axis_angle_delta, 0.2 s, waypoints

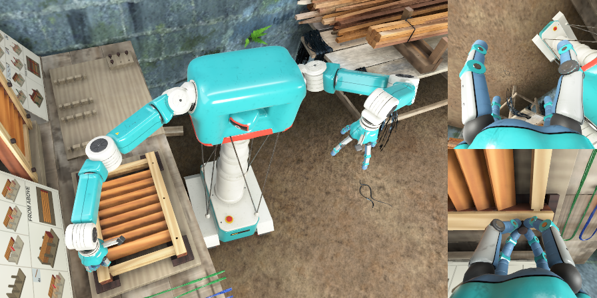R 482 -630 97, 0 1 -100, 76 -65 0, 10, tips 0 -12 123, 12 0 123, 0 12 123, -12 0 123. L 415 238 343, 0 0 -100, 0 -100 0, 126, tips 0 73 123, 73 0 123, 0 -73 123, -73 0 123. Base. Camera 931 -415 1253, -55 21 -81, 28 96 6

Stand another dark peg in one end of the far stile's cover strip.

right position: 0.0 0.0 -0.2; rotation: 0.23 0.95 -0.22 0.2; gripper: 0.0; thumb: 0.0 0.1 -0.1; index: -0.1 0.0 -0.1; middle: 0.0 -0.1 -0.1; ring: 0.1 0.0 -0.1
left position: 0.0 0.0 0.0
